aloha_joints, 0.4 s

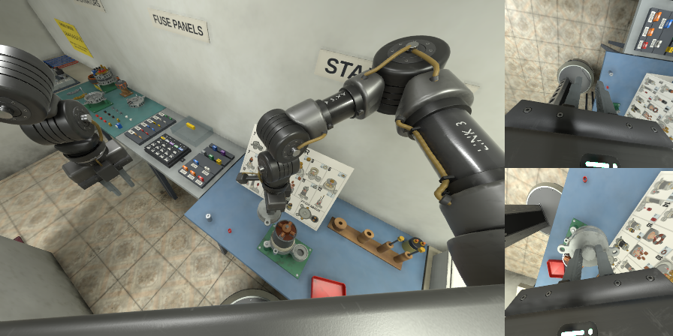R joints 98 9 -110 121 -69 -3 109, 395 -77 246, 1 1 -100, 100 1 1, 25. L joints -46 140 37 129 -54 13 34, 420 320 356, 0 0 -100, 72 -69 0, 26. Torso joints 936. Base. Camera 126 -5 776, 62 -4 -78, -6 -100 0
[-0.799, 2.445, 0.653, 2.255, -0.946, 0.228, 0.596, 0.23, 1.712, 0.158, -1.924, 2.113, -1.210, -0.056, 1.907, 0.23, 0.936, 0.000, 0.000, 0.000]

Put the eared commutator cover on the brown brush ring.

[-0.800, 2.447, 0.654, 2.255, -0.946, 0.227, 0.597, 0.23, 1.764, 0.231, -1.942, 2.325, -1.198, -0.081, 2.333, 0.16, 0.936, 0.000, 0.000, 0.000]
